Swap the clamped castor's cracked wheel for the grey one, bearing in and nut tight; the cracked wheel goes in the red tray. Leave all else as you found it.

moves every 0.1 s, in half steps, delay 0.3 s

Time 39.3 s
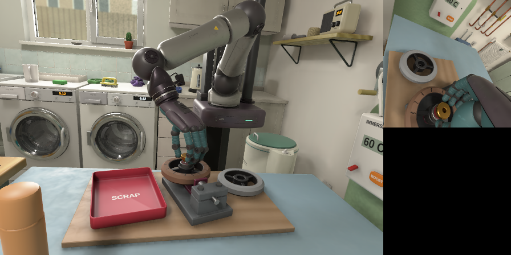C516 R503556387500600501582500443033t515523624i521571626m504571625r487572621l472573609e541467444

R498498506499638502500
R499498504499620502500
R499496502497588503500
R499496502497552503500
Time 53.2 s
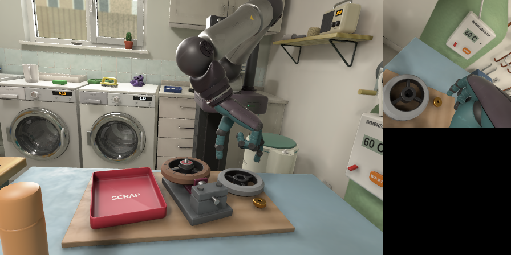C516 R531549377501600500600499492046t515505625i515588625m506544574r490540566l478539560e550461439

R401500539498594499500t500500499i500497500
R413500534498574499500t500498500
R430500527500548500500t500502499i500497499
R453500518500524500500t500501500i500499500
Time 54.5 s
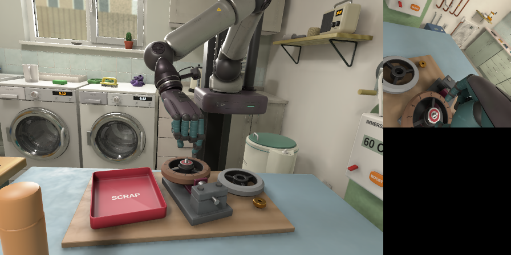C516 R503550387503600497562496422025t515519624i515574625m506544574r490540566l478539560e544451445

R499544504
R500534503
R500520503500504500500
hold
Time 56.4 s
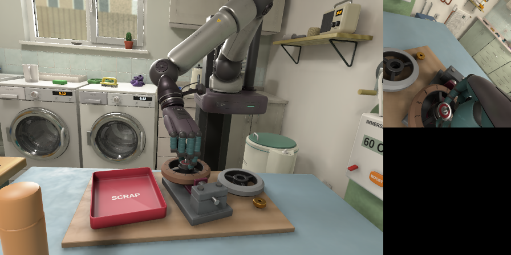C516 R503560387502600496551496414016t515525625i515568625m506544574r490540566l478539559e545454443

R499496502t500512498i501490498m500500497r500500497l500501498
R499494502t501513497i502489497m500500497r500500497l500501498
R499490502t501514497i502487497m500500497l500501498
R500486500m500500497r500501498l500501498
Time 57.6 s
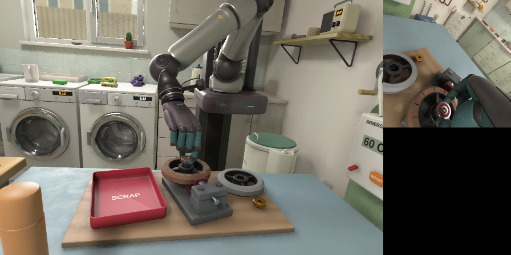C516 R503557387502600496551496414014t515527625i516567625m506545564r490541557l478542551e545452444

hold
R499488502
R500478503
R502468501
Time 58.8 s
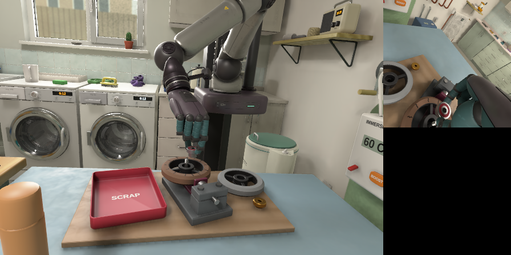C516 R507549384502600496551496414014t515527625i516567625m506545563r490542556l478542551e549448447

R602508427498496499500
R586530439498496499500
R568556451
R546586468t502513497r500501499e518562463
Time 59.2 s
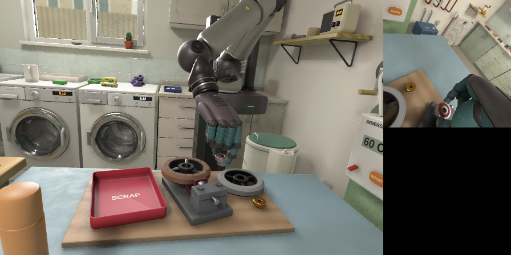C516 R524548371502600497554496416014t515527625i516567625m506545563r490542556l478542551e557450447

R528604482
R512600492499500502500
R504582498
R500556500
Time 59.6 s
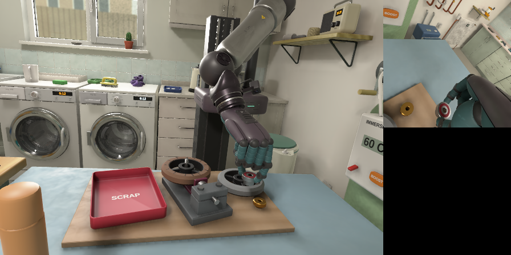C516 R537556362503600497555496417014t515527625i516567625m506545563r490542556l478542551e561457444

R499536502
R500520503
hold
hold
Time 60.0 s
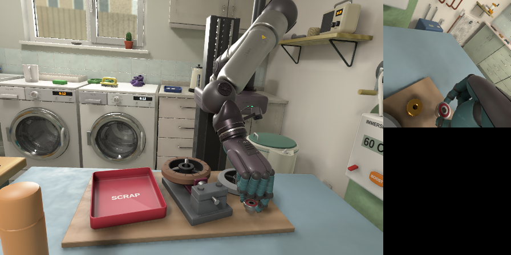C516 R538570361502600497555496417014t516526625i516567625m506545563r490543556l478542551e562465439

hold
R499500502t501510498i501490498
R499498502502500501500t500503499i500497499
Rt500499500i500501500
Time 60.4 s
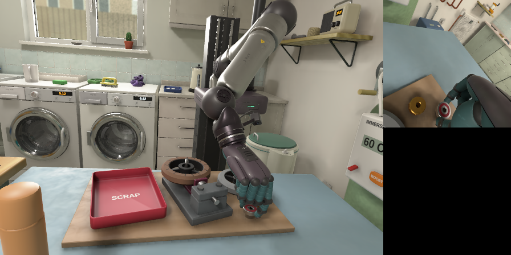C516 R538572361502600496555496417014t516527625i516567625m506545563r490543556l478542551e561467438

R500494500503500503500t500497500i500503500
R500480500t500495500i500505500
R500462500504500501500t499491500i500508500m500499505r500499504l500499504
R497434503503502500500t499494500i500505500m500498507r500499503l500499503
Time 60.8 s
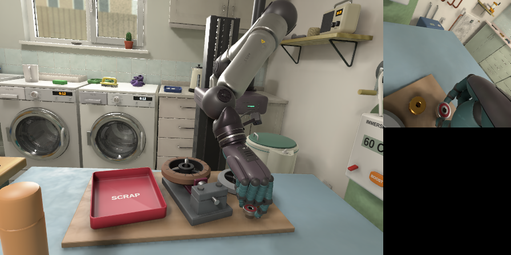C516 R538572361501600497555497417017t516525625i515569625m506545563r490543556l478542551e562467438

R494412508502506501500m500499507r500498506l501498506
R483400517500514500500m500500506r500499504l500499503
R471404528500522500500l500500503
R452424543500528500500m500501503r500500502l500500502
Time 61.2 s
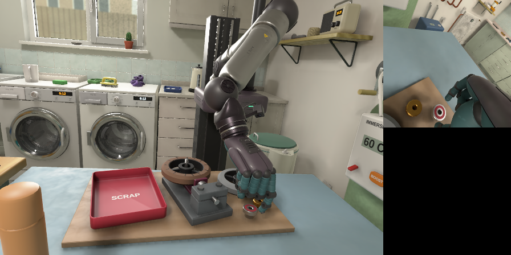C516 R538566361501600499555499416027t515517625i515576626m506543569r490542559l478540554e563465439

R435448558500532500500r500500502l501499502
R418472572500536500500r500500502l501500501
R407488581500538500500t500501500r500500502l501500501
R401496589500540500500
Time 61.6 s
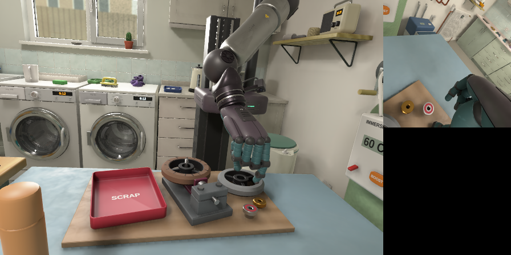C516 R533552366500600499545499411028t515517625i515576626m506544574r490541563l478539558e564455446

R399498590500540500500
R402500587500536500500
R410500581500528500500e478486507
R426500565502518501500
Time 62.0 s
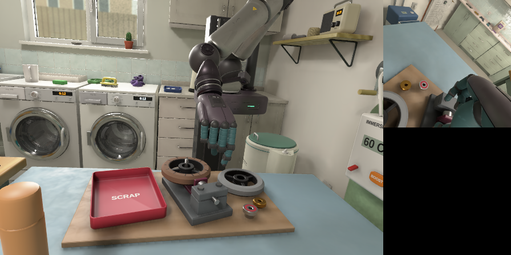C516 R519550378500600498525498403027t515518625i515576626m506544574r490541565l479539559e562448451

R447500550
R467500530
R484500515500502500500
hold
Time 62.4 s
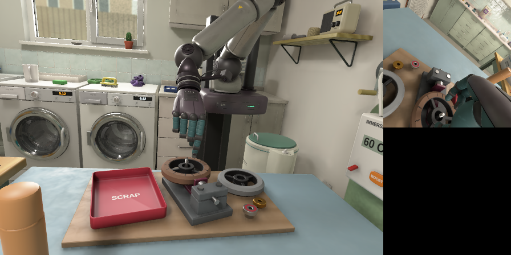C516 R505550390500600498510498401027t515518625i515576626m506544574r490541566l479539559e558444453

hold
hold
hold
Rt500497500i500505501m500500504
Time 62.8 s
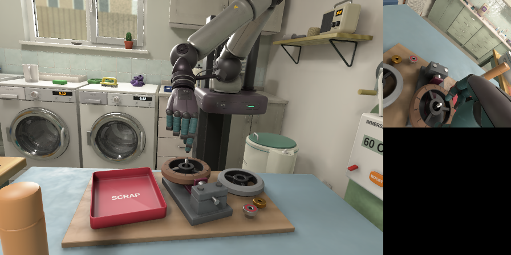C516 R502550392500600498509498400027t515518625i515576626m506544574r490541566l479539559e557444453

Rt500488501i502515501m499505522
Rt500478500i505522500m498522541
Rt500475498i507520499m499554543
Rt500482497i506513498m500551525
Rt500491498i504507498m502537507
Rm502516500
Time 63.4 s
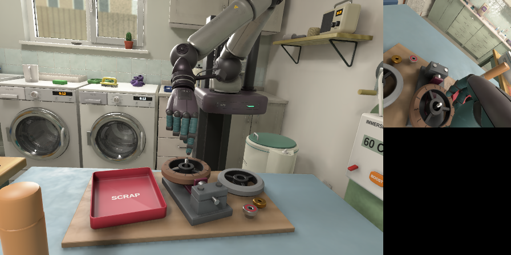C516 R502550392500600498509499400050t515506626i518591627m505549600r490541566l479539559e557444453

hold
Ri500501500
R499500502t500508502i500494502m500496500
R502510501500502500500t500510502i500491502m500490500
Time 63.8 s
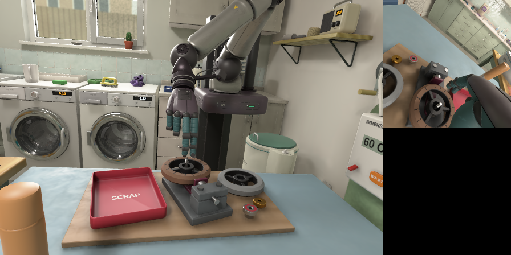C516 R503550392500600498509499400096t515488623i524605624m506604626r490541566l479539559e557444453

R502524501500504500500t500508501i500494501m500495500
R502538501500506500500i500497500m500495500
R500546500500508500500t500501500i500501500m500499500
R499550502500508500500t500506501i500498500m500496500r500500499l500500499
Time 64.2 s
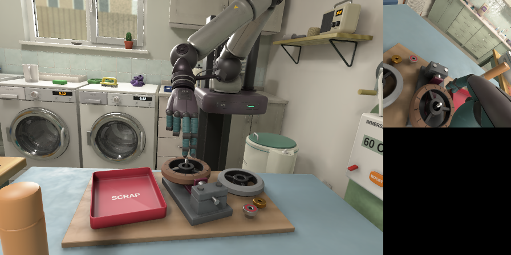C516 R503550392500600498509498400091t515494624i524600626m506601625r490541566l479539559e557444453

R500550503500506500500t500501500i500501500m500499500r500500501l500500501
R500542503500504500500t500505500i500499500m500498500r500500499l500500499
R499534502t500497499i500499499m500500499r500500501l500500501
R500522500m500501500
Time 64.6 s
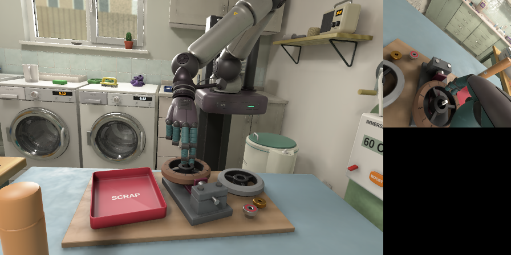C516 R503557392500600499505499400083t515499625i524597626m506597625r490541565l479539559e557448450

Rm500501500
hold
hold
hold
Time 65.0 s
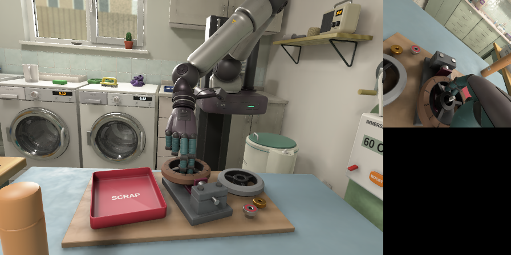C516 R503563392500600499503499400082t515499624i524596625m506596625r490540566l478539560e556451447

Rt500506500i500494500m500495500
R500498503
Rt500506500i500494500m500495500
Rt500500501i500499500m500495500
Rt500504501i500497501m500499500l500500499
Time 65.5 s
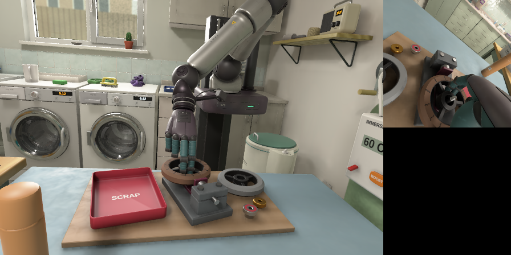C516 R503564392500600499503499400077t515501624i524592625m506594625r490540566l478539560e556452446

Rt501513501i499494501m500496500r500500498l500500498
Rt501522499i499490500m500493499r500500497l501500497
Rt501524499i499488500m500490499r500500497
Rr500500497l501501497
R499498502r500500497
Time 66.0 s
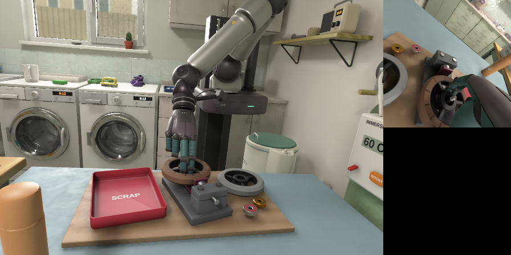C516 R503564392500600499503499400074t515502625i524591626m506591625r490540565l478539559e556452446

Rr500500497l501500498
Rr500500497l500500498
R499494502
R499484502r500501497l500500498
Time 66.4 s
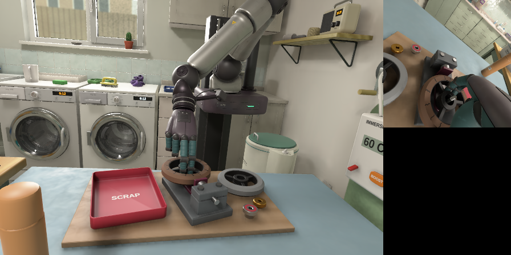C516 R503564392500600499503499400073t515503625i524591625m506591625r490540561l479540555e556452446

R499466502
R500442503l500501498
R497426500e509460536
R490424497r499501499
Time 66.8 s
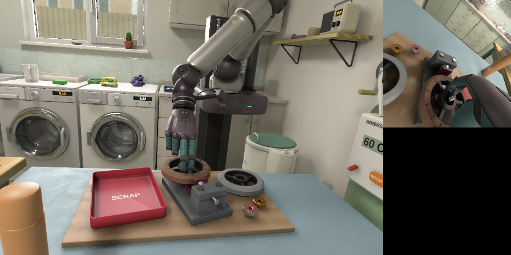C516 R503563392500600499503499400073t515503625i524591625m506591625r490541558l479540553e556451447

R469434487
R437452472
R406468459500498500500
R385484449500496500500
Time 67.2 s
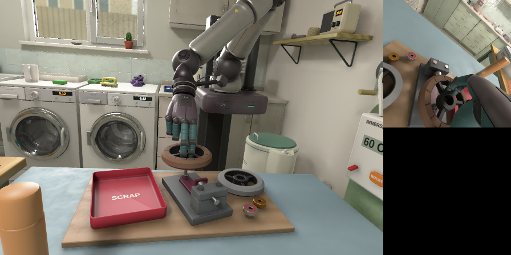C516 R502553392500600499504499400073t515503625i524591625m506591625r490542557l478541551e557446452

R378496446498494499500
R381510448
R394528454498496499500
R419554465499496502500
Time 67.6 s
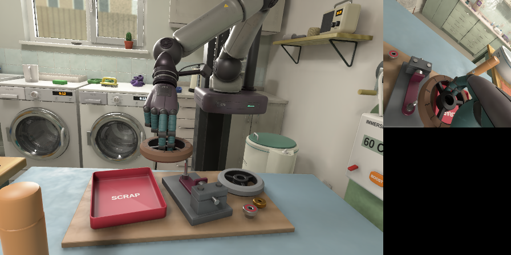C516 R488548385500600499505499400073t515503625i524591625m506591625r490542556l478541551e550448448

R446568477499496502500
R472568489
R487552497
hold
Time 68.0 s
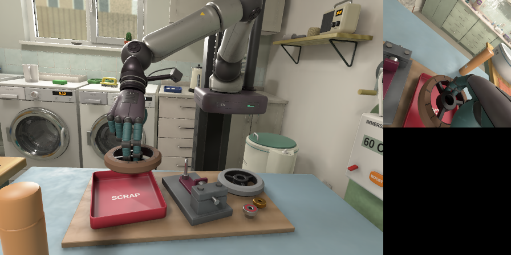C516 R472553378500600499507499400073t515503625i524591625m506591625r490542556l478541551e537458440

hold
R502502501
hold
hold
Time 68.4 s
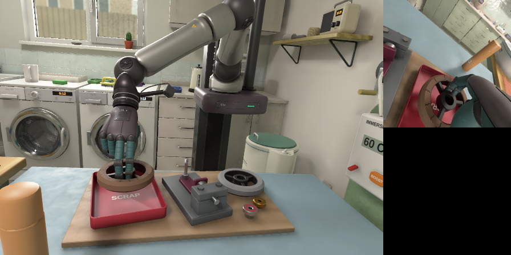C516 R469562377500600499508499400073t515503625i524591625m506591625r490542556l478541551e532464437

hold
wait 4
R502510501
R502526501
R502544501
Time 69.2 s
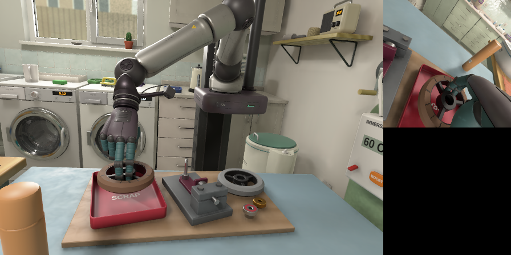C516 R469562377500600499508499400073t515503625i524591625m506591625r490542556l478541551e532465437

R499552502
R499546502
R500534503
R502518501
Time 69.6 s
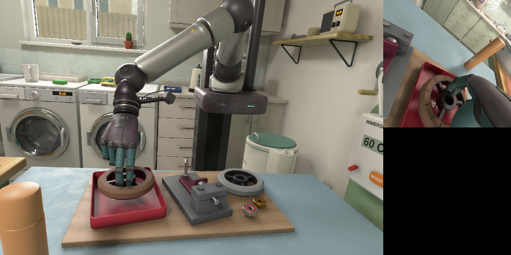C516 R470567377500600499508499400073t515503625i524591625m506591625r490542556l478541551e531466436

hold
hold
hold
R502500501t502522499r500501499l500501499
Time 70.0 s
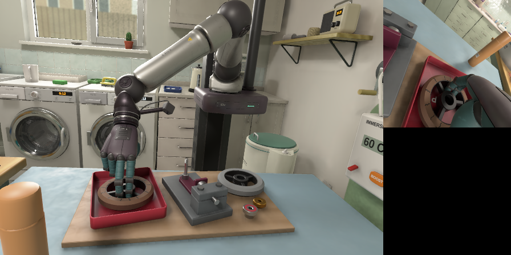C516 R469572377500600499508499400073t515503625i524591625m506591625r490542556l478541551e529470434

R502504501
R502506501
R500510503
R500496503
R500496503
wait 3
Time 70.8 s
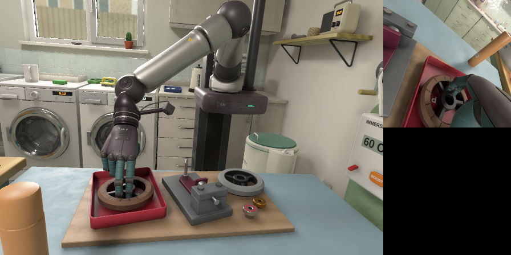C516 R469572377500600499508499400073t515503624i524591625m506591625r490543556l478542550e529470434

hold
Rt501511500i499494500m500495500
Rt499500500i500500501m500499500
R500496503t500498500i500502500m500502500
R500492503t500496500i500504500m500504500
R502476501i500504500m500504500
R502456501m500503500r500499502l500499501
R506424502l501497503
R513402506500496500500r500500505l500499504
